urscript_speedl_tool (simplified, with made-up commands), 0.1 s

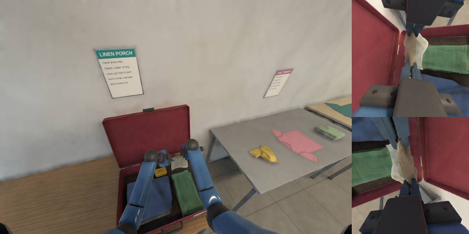R 62 739 499, -12 93 35, -29 -37 88, 8. L -36 742 467, 44 79 43, 22 37 -90, 8. Base. Head 0 38. Camera 996, 0 62 79, 100 0 0

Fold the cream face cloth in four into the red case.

right: speedl(in_tool([0.000, 0.000, 0.000, 0.00, 0.00, 0.00]), a=5)
right: rq_move(242)
left: speedl(in_tool([0.000, 0.000, 0.000, 0.00, 0.00, 0.00]), a=5)
left: rq_move(243)
set_base([0.009, -0.030, 0.00])
set_head([0.00, 0.00])
